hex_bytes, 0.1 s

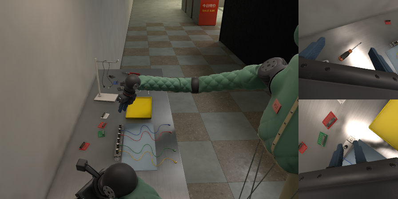R -164 753 1209, -34 93 10, 66 16 74, 26. L -207 602 495, -64 66 40, 53 0 85, 110. Base. Camera 1721, 0 49 87, 100 0 0

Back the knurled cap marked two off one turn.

7157248087997A98A7C30800800800800800800000800800800
